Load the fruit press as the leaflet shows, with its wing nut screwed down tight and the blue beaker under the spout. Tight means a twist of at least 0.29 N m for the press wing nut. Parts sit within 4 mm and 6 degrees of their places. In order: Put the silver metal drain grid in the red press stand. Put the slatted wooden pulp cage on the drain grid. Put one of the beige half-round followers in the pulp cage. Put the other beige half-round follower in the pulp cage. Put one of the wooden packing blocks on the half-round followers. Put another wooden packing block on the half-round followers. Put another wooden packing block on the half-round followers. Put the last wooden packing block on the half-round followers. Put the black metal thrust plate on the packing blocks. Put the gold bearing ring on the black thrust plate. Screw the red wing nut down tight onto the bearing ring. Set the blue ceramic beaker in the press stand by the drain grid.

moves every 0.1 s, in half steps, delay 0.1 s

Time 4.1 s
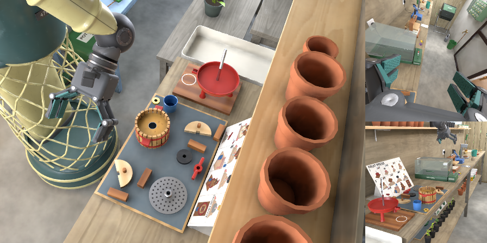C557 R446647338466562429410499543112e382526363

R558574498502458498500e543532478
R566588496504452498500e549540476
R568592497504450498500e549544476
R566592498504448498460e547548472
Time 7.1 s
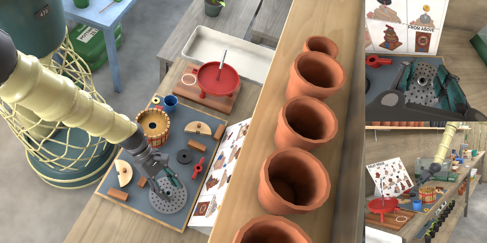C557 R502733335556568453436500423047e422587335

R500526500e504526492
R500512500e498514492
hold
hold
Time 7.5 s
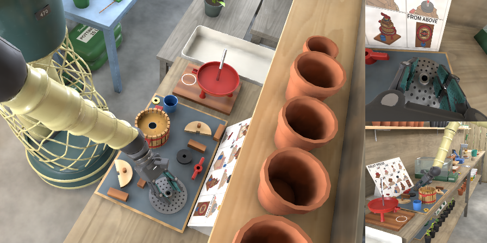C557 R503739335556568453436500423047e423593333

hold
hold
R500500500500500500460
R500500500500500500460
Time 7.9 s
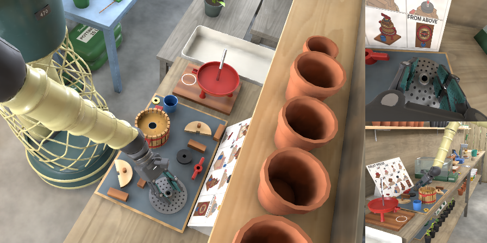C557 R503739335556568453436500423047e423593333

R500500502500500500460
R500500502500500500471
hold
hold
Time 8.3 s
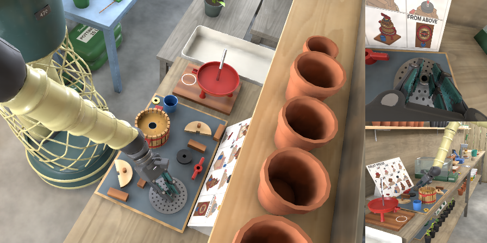C557 R503739335556568453436500423024e423593333

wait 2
R502482508
R505462518500498500500
R517440537500492500500
R524428561500488500500
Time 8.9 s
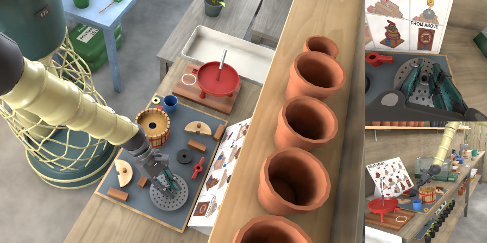C557 R504733337557568454437500422024e423590335

R531422579500488500500
R537424587500486500500e508436550
R539426594500484500500e508440552
R538426598500482500500e510442558
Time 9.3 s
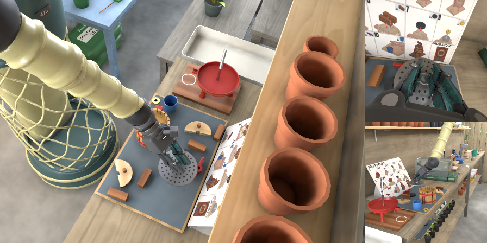C557 R511717355561568460446500416024e424576344

R540428600500482500500e510442562
R540428600500482500500e508444564
R540428600500482500500e504444566
R540428600500482500500
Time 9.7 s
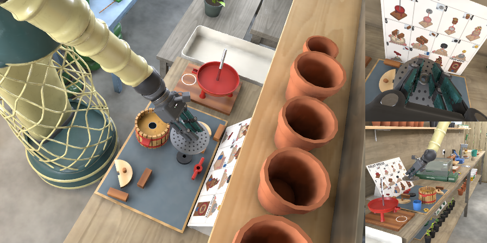C557 R519701376566568469458499409024e426563358

R538428598502482500500
R538428600502482500500
R538432600500482500500
R538438600500482500500
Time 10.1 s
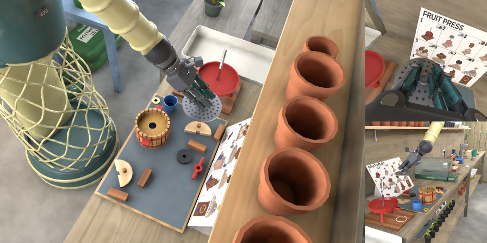C557 R528686398569569478470500405024e426551374

R538448602500484500500
R540456600500484500500
R538468602500486498500
R538476600500488498500e516498565
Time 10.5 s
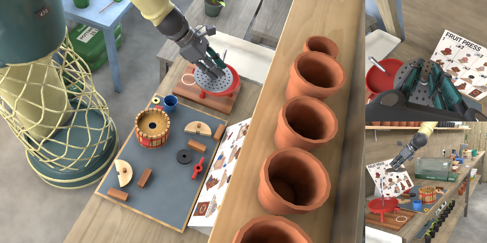C557 R537675420571569487482500402024e427543393

R536484597500488500500
R536492595502488500500e524514545
R535500591502492500500e532530513
R533506581500492500500e536544487
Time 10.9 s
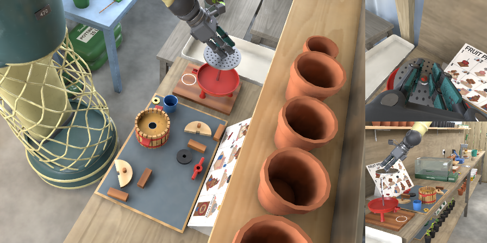C557 R545673442572569493490500401024e432544407

R526506561500494498500e533544471
R516502541502496498500e525538465
R505500520e513522474
Re504508490
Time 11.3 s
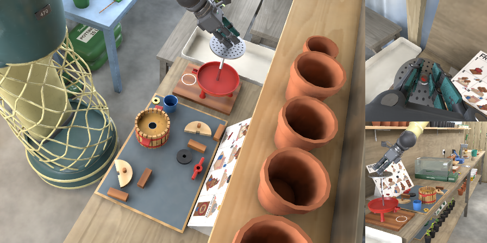C557 R550675454572569495493500400024e438552404

hold
hold
hold
hold
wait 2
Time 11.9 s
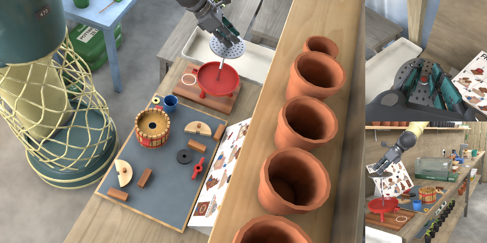C557 R550675454573568496494500400024e439553403

hold
R498506498
R496514498498500498500
R496518498
R496518500
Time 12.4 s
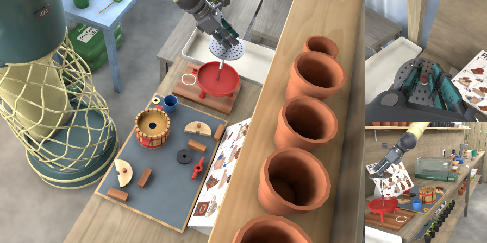C557 R550677453573568495494499400024e440554402

R498520500
R498526500
R500546502e523538487
R500562500e531552483
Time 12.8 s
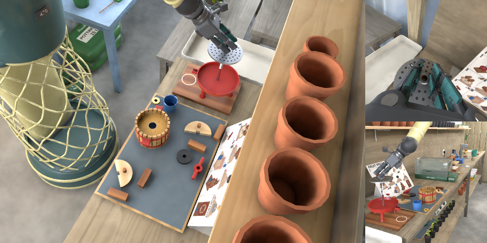C557 R549682453573568495494499400024e442558402

R500570500e533556485
R500570500e532556489
R500572502e530558491
R500572500e529562487
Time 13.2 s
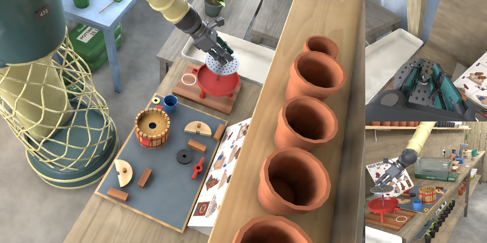C557 R549698453573568495494499400024e449570398

R498572500e529580463
R498570500e526580459
R500562500e521566477
R498550500e514546491
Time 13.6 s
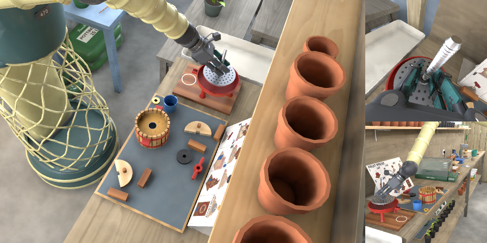C557 R549714453573568495494499400024e455586393

R498534502e510530496
R498522500
R500510500
hold
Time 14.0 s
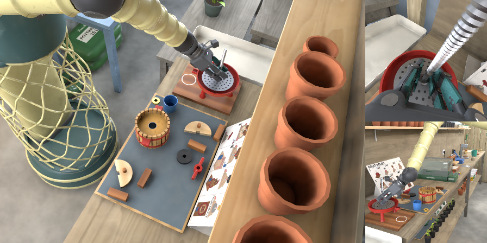C557 R549721453573568495494499400024e458594391

hold
hold
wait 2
R498498500
hold
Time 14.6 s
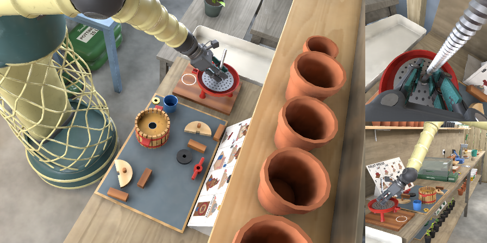C557 R549721453573568495494499400024e458594392

hold
hold
R500500500500500500519
hold
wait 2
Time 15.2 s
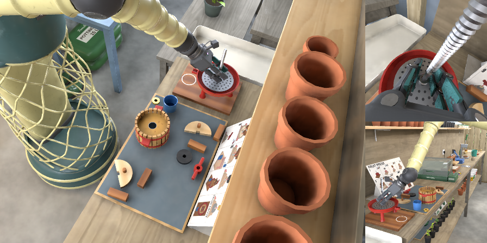C557 R549721453573568495494499400037e458594392

hold
hold
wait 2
R490486502
R476468501
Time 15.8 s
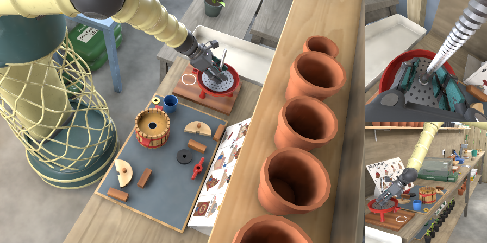C557 R549721453573568495494499400043e458594392

R458448500500502502500
R442438498e469434483
R432432489502508506500e463430479
R423436477504514510500
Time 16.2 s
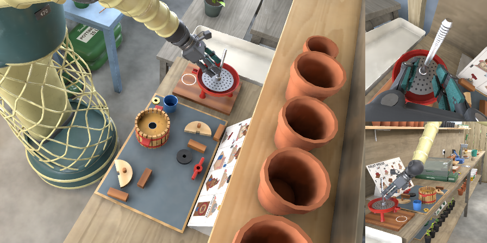C557 R539709453572569494492500400043e453583389

R417446463505520514500
R414458451507528518500
R412476435509536524500e453444466
R415492423513540529500e454462448
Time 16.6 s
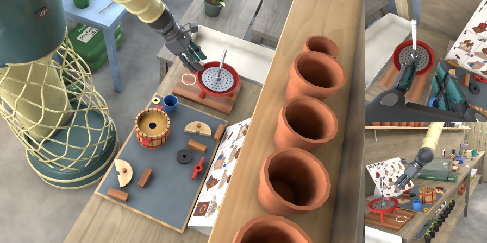C557 R520698444563577486475503403043e443567384

R417506413517544529500e456480434
R419516409521546529500e457492422
R421520409523546527500e453504410
R423522409525546525500e446514400
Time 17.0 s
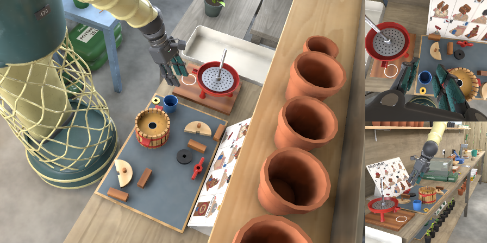C557 R502700425540590481444507417043e433562370

R423524411527544521500e440522396
R425526413527544519500e434526393
R427530417527540517500e430534395
R431536425526538513500e428540399
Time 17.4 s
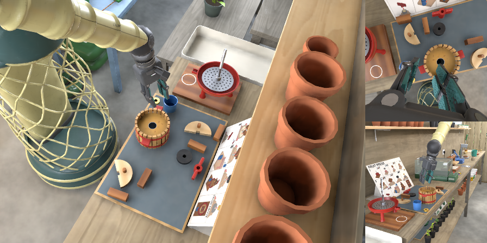C557 R488704408524596488422512439043e420566348

R438542434524534509500e433544411
R446544444520528507500e443542426
R461538463514520505500
R477528479508512502500
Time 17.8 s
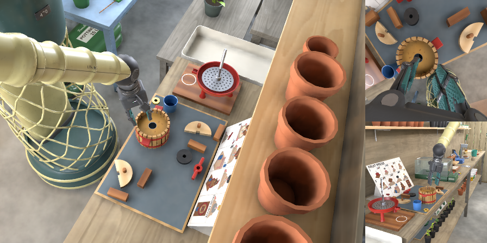C557 R473714393515599503407515465043e405575328

R490514492
R496504500
R498500502500500500500
hold
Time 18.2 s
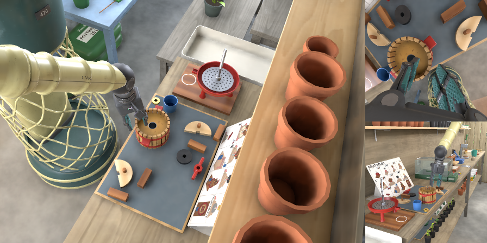C557 R471716391515599504406515469043e402578324

hold
R500500500
hold
hold
R500514500
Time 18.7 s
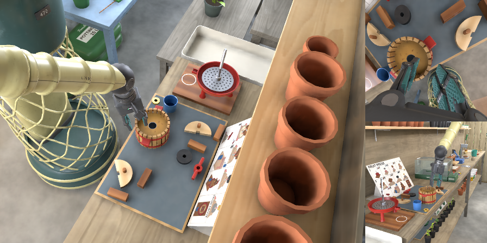C557 R471716391515599505406516469043e402578324

R502530500
R502538502e518530497
R504538502e518530497
R500532500
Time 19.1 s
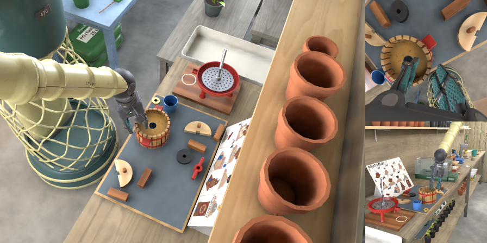C557 R471722391515599505406515469043e405581324

R500524500500498500500
hold
R500504502500500500500
hold
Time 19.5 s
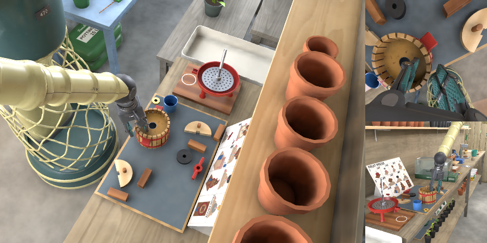C557 R471727391514599505406515468043e408585324

hold
hold
R500498500500500500460
R500498500500500500460
R500500500500500500460
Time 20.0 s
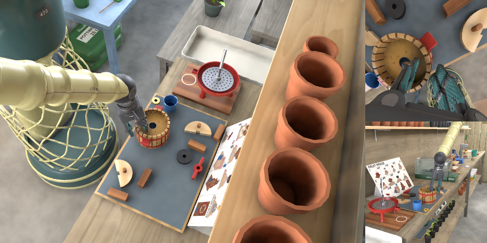C557 R471727391514599505406515468042e408585324

R500500500500500500475
hold
hold
hold
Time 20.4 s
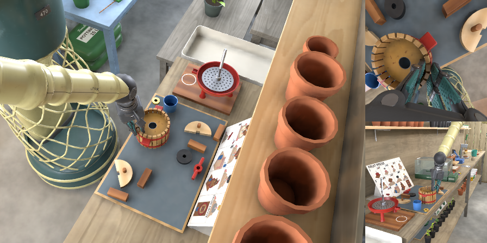C557 R471727391514599505406514468016e408585325

hold
R504484504
R508464510
R517438523500502496500e488466510
R527416537e489458516
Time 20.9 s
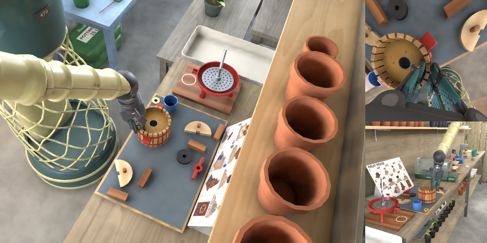C557 R472723392513599505406514469016e408582326

R534410545502504496500e495454524
R540412552502504498500e505458530
R542416556500504498500e511462534
R546416558500504496500
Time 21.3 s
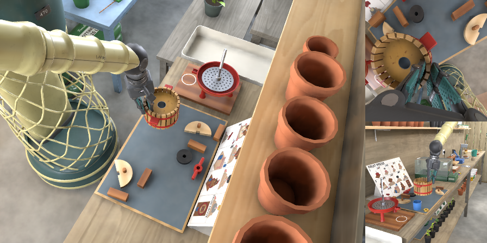C557 R480705402513599504405513471016e408573331

R546416560502504496500
R546416560502504496500e513468536
R546418560502504496500e513470536
R546418560502504496500e513470538
